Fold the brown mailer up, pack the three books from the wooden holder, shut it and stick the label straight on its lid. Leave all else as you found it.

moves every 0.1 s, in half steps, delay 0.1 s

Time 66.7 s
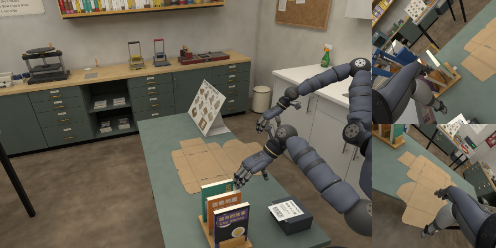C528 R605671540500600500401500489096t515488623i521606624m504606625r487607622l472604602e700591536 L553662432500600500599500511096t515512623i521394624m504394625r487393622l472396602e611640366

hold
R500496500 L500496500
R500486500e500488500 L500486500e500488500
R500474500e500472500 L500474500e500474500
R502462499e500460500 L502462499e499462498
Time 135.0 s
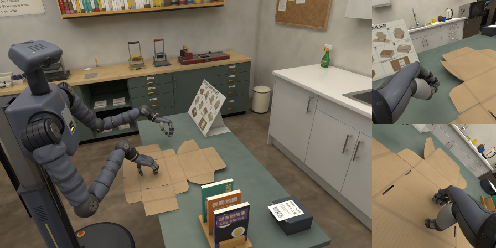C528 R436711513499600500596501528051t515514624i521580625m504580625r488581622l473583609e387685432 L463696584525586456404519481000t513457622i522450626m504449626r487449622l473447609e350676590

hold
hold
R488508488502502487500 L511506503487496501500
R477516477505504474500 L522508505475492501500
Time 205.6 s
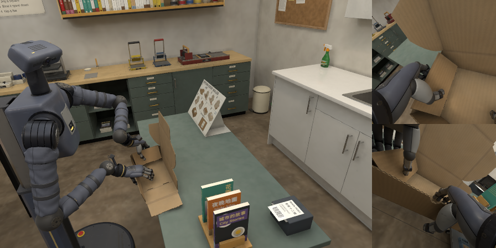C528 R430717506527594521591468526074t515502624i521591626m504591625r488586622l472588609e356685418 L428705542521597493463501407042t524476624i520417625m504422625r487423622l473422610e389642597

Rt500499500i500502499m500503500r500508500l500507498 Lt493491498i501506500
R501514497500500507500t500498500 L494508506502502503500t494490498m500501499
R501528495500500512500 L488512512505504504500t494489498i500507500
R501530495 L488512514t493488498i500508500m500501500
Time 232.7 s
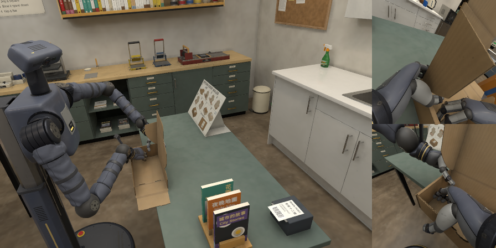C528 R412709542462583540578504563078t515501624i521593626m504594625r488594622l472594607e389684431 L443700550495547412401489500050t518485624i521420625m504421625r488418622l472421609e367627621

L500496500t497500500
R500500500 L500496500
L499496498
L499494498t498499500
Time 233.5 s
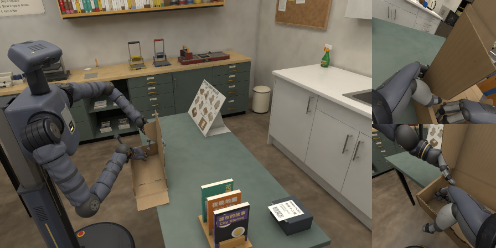C528 R412709542462583540578504563079t515500625i521593626m504594625r488594622l472594607e389684431 L443699550495546412401490500050t516485624i521420625m504420625r488418622l472421609e367626621

Rt500501500
L499500498t499500500
hold
R503500501 L496500498
L493502497
R503498501t500501499 L493502497
R503498501 L493502497t500499500
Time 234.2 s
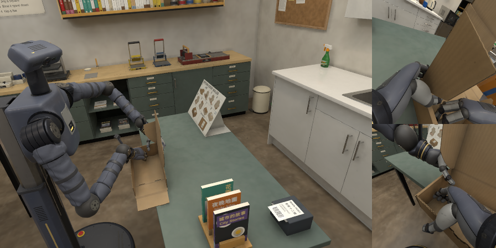C528 R412709542463583540578504563079t515499625i521593626m504594625r488594622l472594607e389684431 L442699550495547412400490500051t515485624i521419625m504420625r488418622l472421609e366626622

R504498502 L493502497i500503500
Rt499501500
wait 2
L496504498
L496508498t499501500
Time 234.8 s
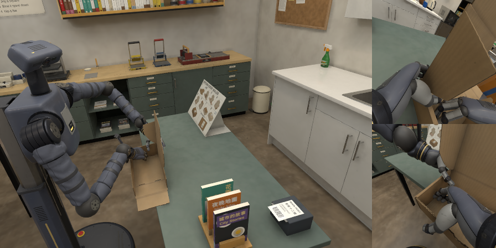C528 R412708543463583540578504563078t515500624i521593626m504594625r488594622l472594607e389684431 L442699550495547412400490500050t516484624i521419626m504419625r488418622l472421609e366626622

R503498501t499502501 L496512498
L496512498t499501500
Rt499502501 L496514498i499502500
R502500499 L493516497
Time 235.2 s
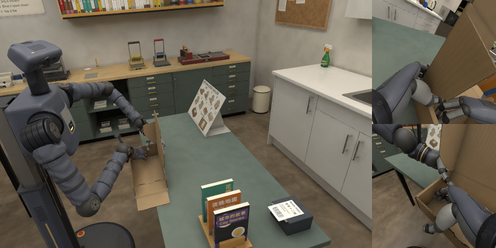C528 R412708543463583540578504563078t515500624i521593626m504594625r488594622l472594607e390684432 L442700550495547412400490500050t517484624i522419626m504419625r488418622l472421609e366627621

L493516497
L495518499i500503500
L495520499t496499500
L493520500i500504500
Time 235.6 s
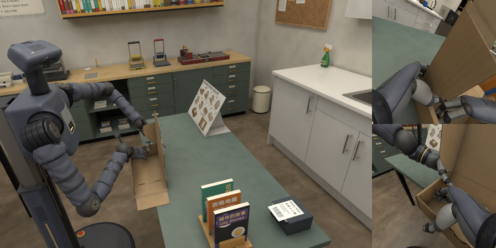C528 R412708543463583540578504563078t515501625i521593626m504594625r488594622l472594607e390684432 L442701549495547412401490500050t520485624i521419626m504419625r488418622l472421609e367627621

hold
R501504502 L493518500
Li500503500
Lt494500500
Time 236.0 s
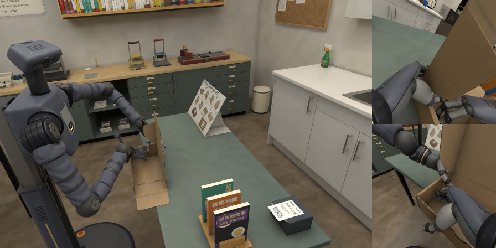C528 R412708543463583540578504563077t515501625i521593626m504594625r488594622l472594607e390684432 L442702549495547412401490500050t521484625i521419626m504419625r488418622l472421609e367628621

hold
Lt494501500
Rt499500499 L493518500
L494522501
L494526501t494499500
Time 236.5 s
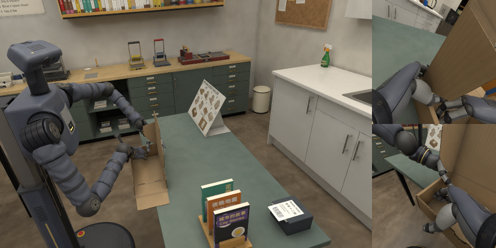C528 R412708543463583540578504563077t515501624i521593626m504594625r488594622l472594607e390684432 L442702549495547412401489500051t522485625i522419626m504419625r488418622l472421609e367628621

Rt499500500 L492528502499500498500
L492530502t492496499i499504499m500502500
L492530502
L492530502
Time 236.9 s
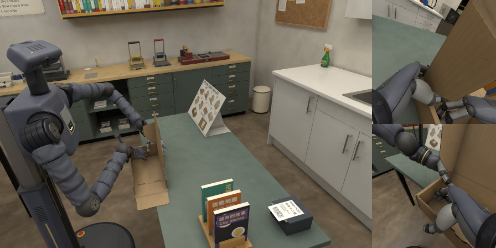C528 R412708543463583540578504563078t514500624i521593626m504594625r488594622l472594607e390684432 L442703549495548412401489500049t526485624i521420625m504420625r488418622l472421609e367628621

Lt489498500i500503500
Lt489499500i500502500
Lt489500500
Lm500501500
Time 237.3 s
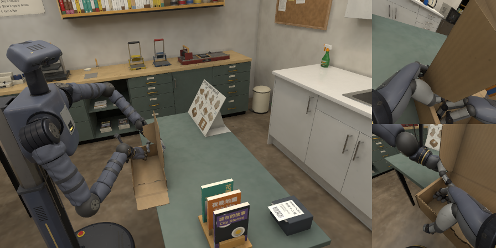C528 R412708542463584540578504563078t514500624i521593626m504594625r488594622l472594607e390684432 L442703549495548413401489500050t526485624i521420625m504420625r488418622l472421609e368628620

Lt489500500i500501500
Rt500500501 Lt489499500
L492528502t489498500i500502500
R501502502 L492530502t489497500
R501502502 L493532504
L493534504
